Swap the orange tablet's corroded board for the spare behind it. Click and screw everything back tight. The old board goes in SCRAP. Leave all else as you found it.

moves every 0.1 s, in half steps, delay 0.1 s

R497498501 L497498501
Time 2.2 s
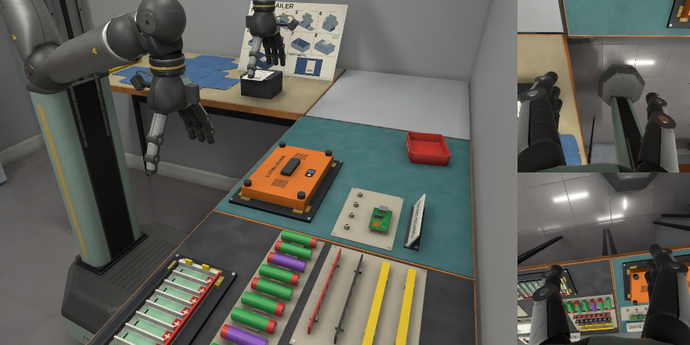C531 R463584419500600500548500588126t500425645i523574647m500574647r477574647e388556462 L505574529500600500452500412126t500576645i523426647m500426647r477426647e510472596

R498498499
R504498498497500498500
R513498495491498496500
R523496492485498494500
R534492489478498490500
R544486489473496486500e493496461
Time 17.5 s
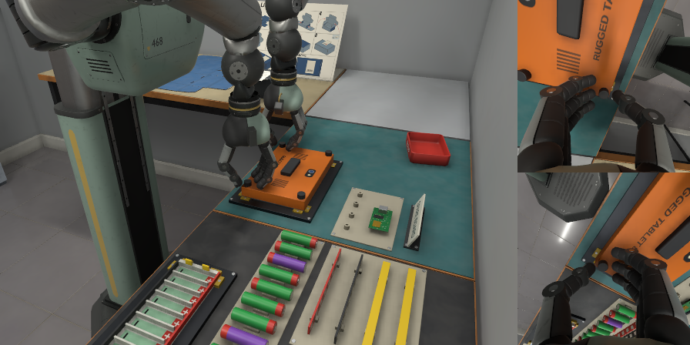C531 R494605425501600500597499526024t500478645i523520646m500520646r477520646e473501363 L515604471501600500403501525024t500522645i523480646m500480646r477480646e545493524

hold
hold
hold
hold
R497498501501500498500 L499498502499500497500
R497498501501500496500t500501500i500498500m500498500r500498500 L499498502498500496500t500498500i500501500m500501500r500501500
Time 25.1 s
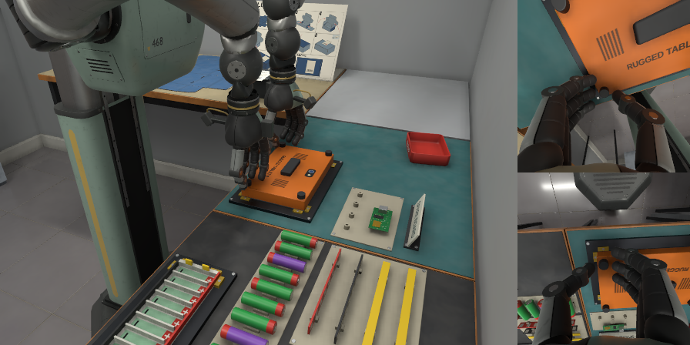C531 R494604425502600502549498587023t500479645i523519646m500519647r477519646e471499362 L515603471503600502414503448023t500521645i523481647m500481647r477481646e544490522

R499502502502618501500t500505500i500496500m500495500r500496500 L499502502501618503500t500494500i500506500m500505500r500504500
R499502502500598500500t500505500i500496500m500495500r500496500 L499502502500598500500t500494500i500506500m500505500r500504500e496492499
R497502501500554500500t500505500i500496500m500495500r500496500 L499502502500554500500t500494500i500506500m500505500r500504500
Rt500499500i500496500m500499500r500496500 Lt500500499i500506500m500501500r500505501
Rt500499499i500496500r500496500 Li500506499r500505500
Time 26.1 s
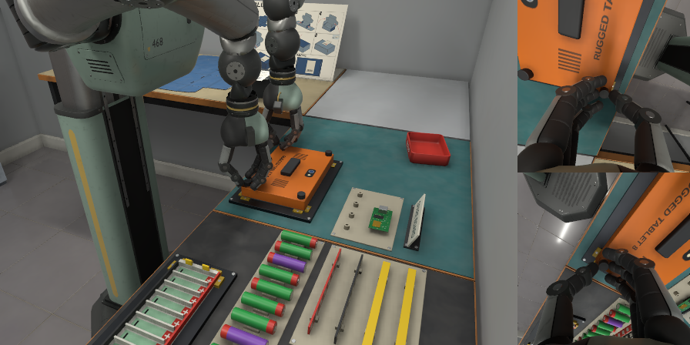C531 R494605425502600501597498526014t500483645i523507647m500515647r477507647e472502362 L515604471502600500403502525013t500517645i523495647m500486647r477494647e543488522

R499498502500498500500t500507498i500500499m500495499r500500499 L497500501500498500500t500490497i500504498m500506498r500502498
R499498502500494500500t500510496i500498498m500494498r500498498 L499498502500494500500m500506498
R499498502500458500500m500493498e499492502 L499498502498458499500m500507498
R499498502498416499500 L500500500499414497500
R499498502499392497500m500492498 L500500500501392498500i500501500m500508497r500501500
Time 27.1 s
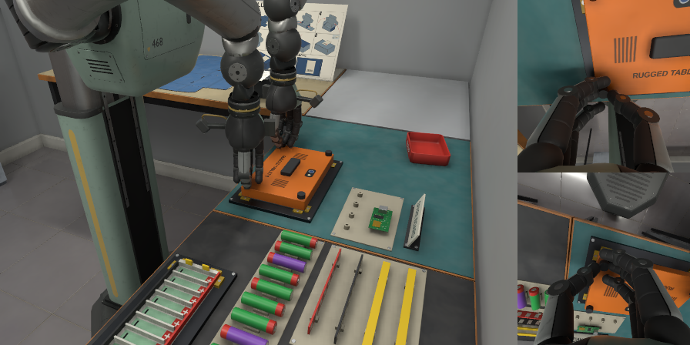C531 R494605425500600503497497600011t500486644i523503645m500514647r477503645e471498363 L515604470501600503453503412011t500514644i523500645m500486647r477497645e544492522

R498498503498384499500 L499500502501384498500
R498498503498382499500e509484516 L499500502501382498500
R498498503498380499500 L499500502499382497500
R498498503498382499500 L498500503499384497500e506518512
R496498502497382501500 L498500503500382500500
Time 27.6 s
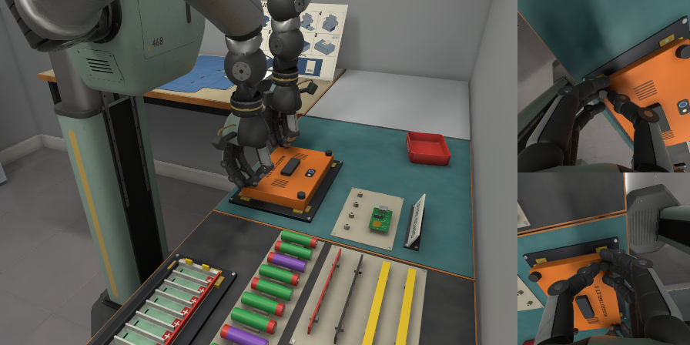C531 R494605425498600501409498541011t500486644i523503644m500514647r477503644e472495365 L515604470499600503559503419011t500514644i523500645m500486647r477497645e546496525

R497498501497384501500e507484517 L498500503500382500500e505514513
R497498501500382500500 L498500503500382500500
R496498502500382500500e504484512 L496500502501384498500
R497500501498382499500 L497500501501384498500
R497498501498382499500e504484512 L497500501500382500500e503512509
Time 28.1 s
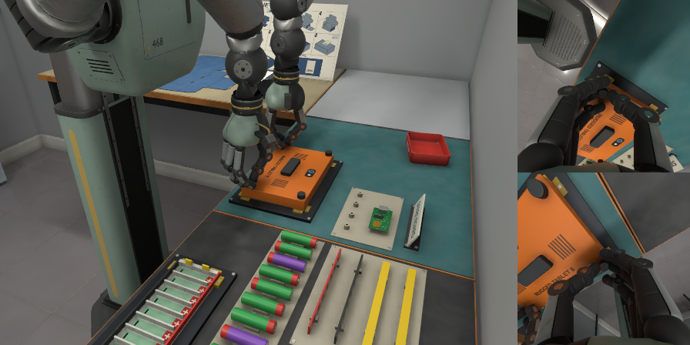C531 R494605426498600498423497436011t500486644i523503644m500514647r477503644e474491370 L515604471498600500598502518011t500514644i523500645m500486647r477497645e548500528

R497498501498384499500 L497500501500382500500
R497500501500382500500e500486507 L497500501501382498500
R497498501500382500500 L497500501501382498500
R497498501501382498500 L497500501499382497500e503508502
R498500499500382500500 L497500501498382499500
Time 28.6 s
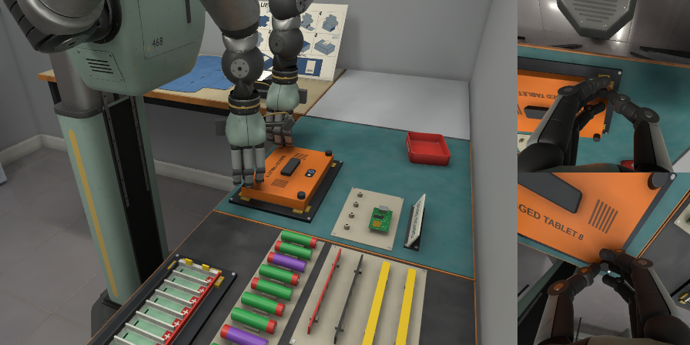C531 R494605426500600497524497403011t500486644i523503644m500515647r477503644e475487373 L515604471499600498527502596011t500514644i523500645m500486647r477497645e549503530

R498498499498386499500t500506498e497488505 L498500499500386500500t500494498m500508498
R499498502498424499500t500502499m500497499 L498500499500424500500t500497499m500503499
R499500502500470500500t500499500m500501500 L498500499501470498500t500501500m500499500
Ri500501500r500501500 Li500499500r500499500
Rt500499500i500502500r500502500 Lt500501500i500498500r500498500
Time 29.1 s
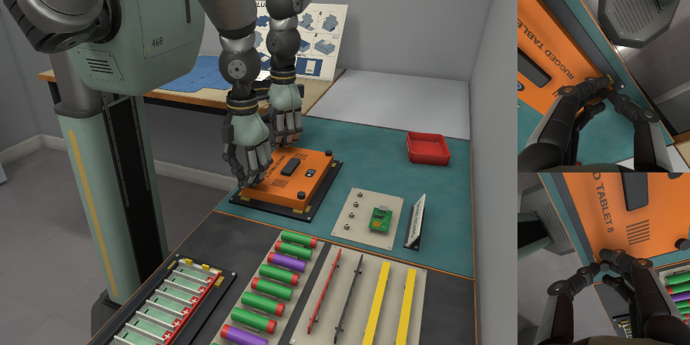C531 R494605426502600498580497440013t500485644i523503644m500516647r477503644e474484374 L515604471501600498460502592013t500515645i523500645m500484647r477497645e549505530

Rt500499500m500501500 Lt500501500m500499500
Rt500498500i500503500m500502500r500503500 Lt500502500i500497500m500497500r500497500
Rt500493500i500508501m500506500r500508501 Lt500506500i500492501m500494500r500492501
Rt500492500i500513501r500513501 Lt500510499i500485501m500493499r500486501
R498498499500502500500t500495501i500512502m500503500r500512502 L497498501500502500500t500507500i500484501r500487501
R498496499500536500500i500509501m500500499r500509501 L497496501499536502500t500503500i500488501m500498499r500491501
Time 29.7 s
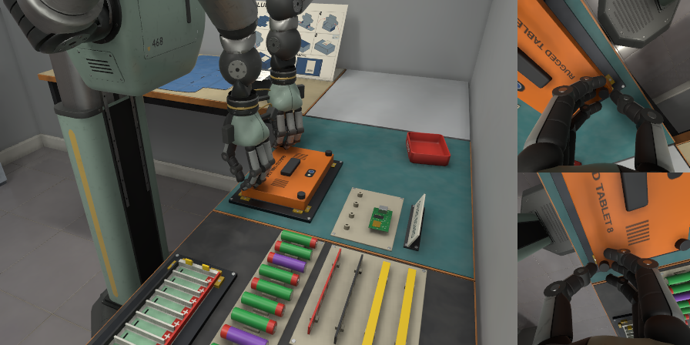C531 R494605426502600498580497440023t500479644i523511645m500521647r477511645e474485373 L515604471501600498460502592024t500521645i523492645m500479647r477489645e549505529

R499494502500584500500e501504498 L499494502499584502500t500499501m500501500e497490508
R498494503501610498500 L499494502500610500500m500502500
R499496502500616500500 L499496502500616500500
R498498499502618501500e503512495 L498500499499618502500t500499500e497490501
R500500500502618501500 L500500500499618502500
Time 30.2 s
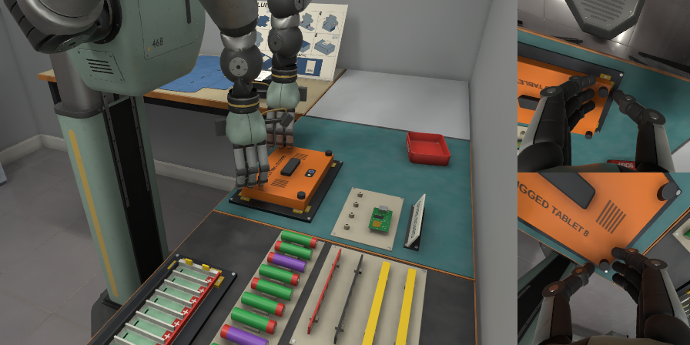C531 R494604426500600497517497402026t500477645i523520646m500520646r477520646e474486372 L515603471499600498533502594026t500523645i523480646m500479646r477480646e549503530

R500500500500616500500 L500498500500616500500
R499498502500618500500e498514492 L498498499500616500500e497488491
R497498501500618500500 L498498499500618500500
R497498501500616500500 L497498501499618502500
R500500500500616500500e496514488 L499498502499616502500e495486489
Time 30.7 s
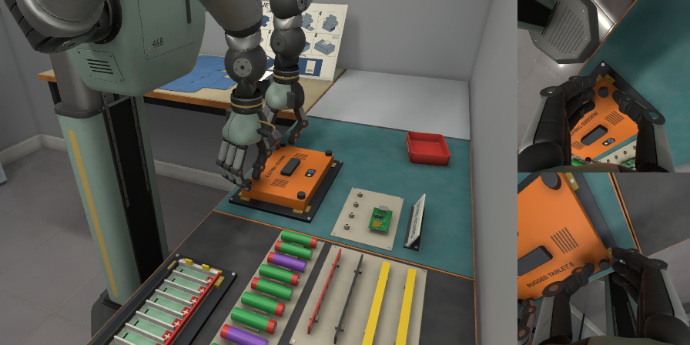C531 R494604425498600498418497442026t500477645i523520646m500521646r477520646e474490370 L515603471497600500599502511026t500523645i523480646m500479646r477480646e548500529

R500500500500618500500 L499500502500616500500
R497498501502618501500 L497500501500618500500
R497498501502616501500e491514484 L497498501499618502500e495484487
R498500499500616500500 L498498499499618502500
R497500501500618500500 L497498501500618500500
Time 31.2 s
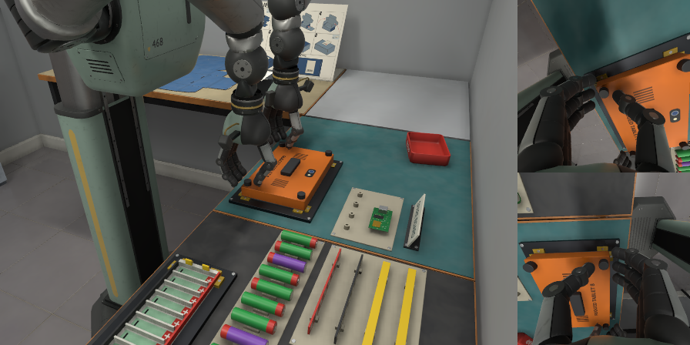C531 R494604425497600501412497548026t500477645i523520646m500521646r477520646e472494366 L515603471498600503553503415026t500523645i523480646m500479646r477480646e546496525

R497498501500618500500e494512488 L497498501500616500500e494484488
R497498501500618500500 L499498502499616502500
R499498502500616500500e498510492 L499500502499616502500
R499498502502618501500t500502499 L499500502499618502500t500499499
R499500502503618499500t500505499i500497500m500497500r500497500e499510494 L499498502500618500500t500495499i500503500m500504500r500504500e493484495
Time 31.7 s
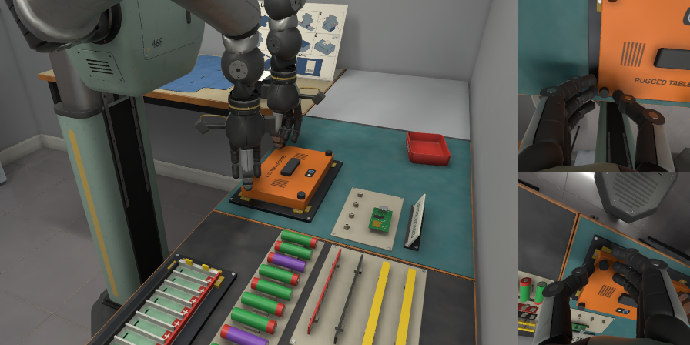C531 R494604425500600502504498600026t500477645i523520646m500521646r477520646e471498363 L515603471501600503448503415026t500523645i523480646m500479646r477480646e545492523

R497500501500618500500t500506500i500496501m500496501r500496501 L497498501500618500500t500495500i500504500
R497500501500618500500i500496500r500496500 L497500501499618502500m500504500r500505500
R498502503500614500500t500504500i500495500m500495500r500495500e504510501 L498502503499616502500t500496500i500504500m500505500r500505500e496490502
R499502502500582500500t500505500i500495500m500494500r500495500 L499502502499582502500t500495500i500504500r500505500
R497500501500534500500t500505500i500495500m500494500r500495500 L499500502500534500500t500495500i500504500m500505500r500505500
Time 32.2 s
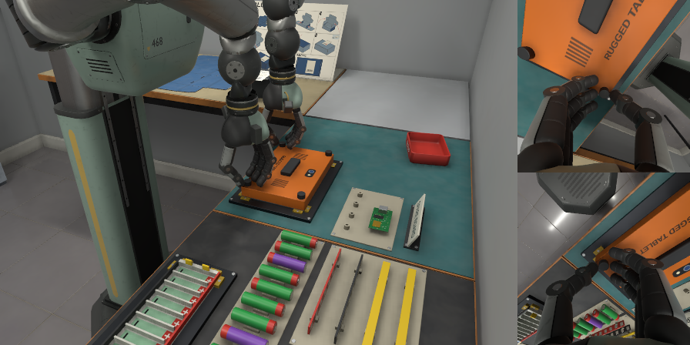C531 R494604425502600501591498540016t500483645i523516647m500516647r477516647e472501362 L515604471502600500401502510016t500517645i523484646m500484646r477485646e543488522

Rt500499500i500495500m500499500r500495500 Lt500501500i500504500m500502500r500505500
R499500502t500499500i500495500r500495500 Li500504500m500499500r500505500
R499500502500500500500i500495500r500495500 Li500504500r500505500
Ri500495500r500495500 Li500504501r500505500
Rt500503499i500499500m500497499r500499500 Li500504500
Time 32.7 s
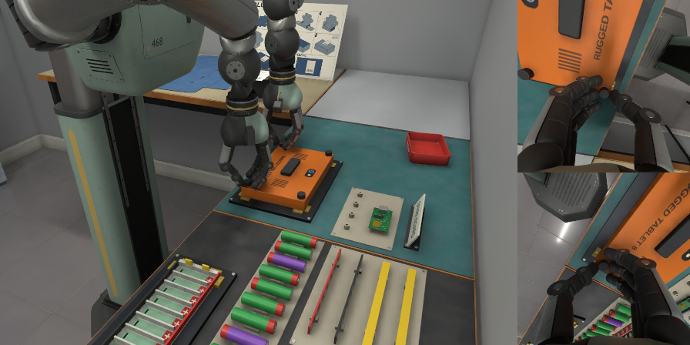C531 R494605425502600500597498526014t500483645i523509647m500515647r477509647e472501363 L515604471502600500403502525015t500517645i523490646m500485647r477492647e543488522

Rt500507498i500499499m500496499r500499499 Li500505500
R499500502500496500500t500510496i500498498m500494498r500498498 L497500501500496500500t500497499i500501499m500502499r500501499
R499500502500462500500t500510496i500497498m500493498r500497498 L497500501500462500500t500493498i500502499m500504499r500503499
R499498502500418500500t500510496m500492497e495494497 L500498500498418499500t500489496i500503498m500506498r500504498
R500498500498392499500 L500498500499392497500t500491497
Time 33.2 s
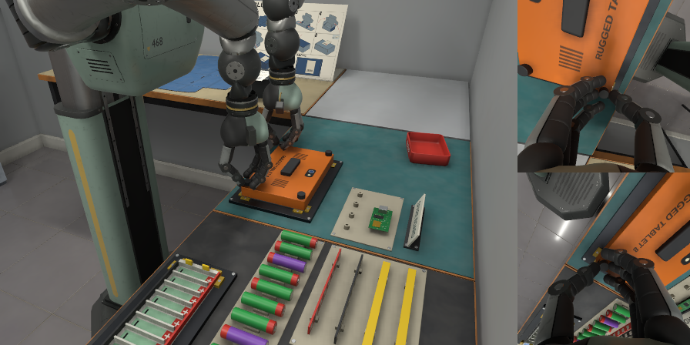C531 R494605425502600501593498538011t500486645i523505645m500515647r477505645e472501362 L515604471502600500401502513013t500516645i523494646m500485646r477496646e543489522

R501498503498384499500i500499500e497490501 L500498500501384498500m500506498e505510496
R501498503500384500500t500508497 L500498500500384500500
R501498503500382500500e499490504 L501498503501382498500m500507498r500501500
R501498503498382499500 L501500503501382498500
R499498502498382499500e506488509 L501500503499382497500e505512506
